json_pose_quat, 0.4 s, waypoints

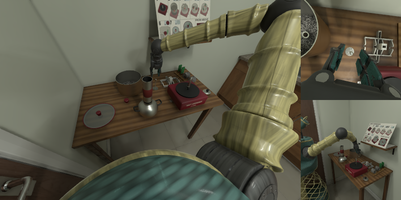R 749 -383 169, 30 -12 -95, -35 -94 0, 44. Camera 122 -36 602, 62 -30 -72, -44 -90 0
{"arm": {"position": [0.749, -0.383, 0.169], "rotation": [0.031, 0.971, -0.175, 0.160], "gripper": 0.044}}

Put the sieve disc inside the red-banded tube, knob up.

{"arm": {"position": [0.766, -0.396, 0.153], "rotation": [0.032, 0.971, -0.171, 0.165]}}
